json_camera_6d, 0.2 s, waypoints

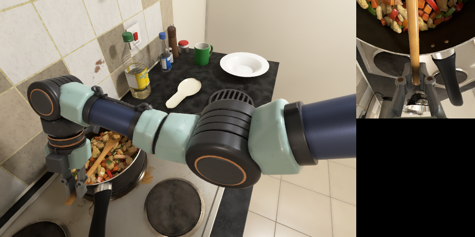R -241 168 448, -10 90 43, 99 14 -6, 12. Base. Camera 537, -6 -69 -72
{"arm": {"position": [-0.241, 0.168, 0.448], "rotation": [0.118, -0.420, 0.900, 0.988, 0.140, -0.064], "gripper": 0.012}, "base": [0.000, 0.000, 0.000]}

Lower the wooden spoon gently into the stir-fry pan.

{"arm": {"position": [-0.241, 0.168, 0.448], "rotation": [0.118, -0.421, 0.899, 0.988, 0.140, -0.063], "gripper": 0.007}, "base": [0.000, 0.000, 0.000]}
